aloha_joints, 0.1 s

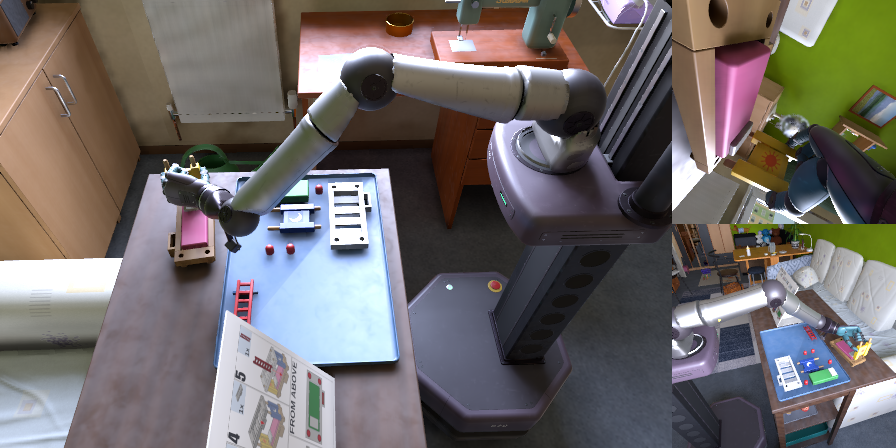R joints 0 81 19 54 53 -64 -130, 798 -89 118, 17 -96 -21, 99 17 1, 44, tips 15 11 125, 15 94 127, 6 45 63, -10 43 56, -22 42 50. Torso joints 741. Base. Camera 478 681 872, -1 -63 -77, -100 2 -1
[0.008, 1.412, 0.327, 0.951, 0.923, -1.110, -2.261, 0.46, 0.015, 0.011, 0.125, 0.015, 0.094, 0.127, 0.006, 0.045, 0.063, -0.010, 0.043, 0.056, -0.022, 0.042, 0.050, 0.741, 0.000, 0.000, 0.000]

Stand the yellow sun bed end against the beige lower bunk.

[0.006, 1.414, 0.325, 0.955, 0.921, -1.123, -2.245, 0.30, 0.018, 0.034, 0.122, 0.016, 0.075, 0.128, 0.006, 0.045, 0.063, -0.010, 0.043, 0.056, -0.022, 0.042, 0.050, 0.741, 0.000, 0.000, 0.000]
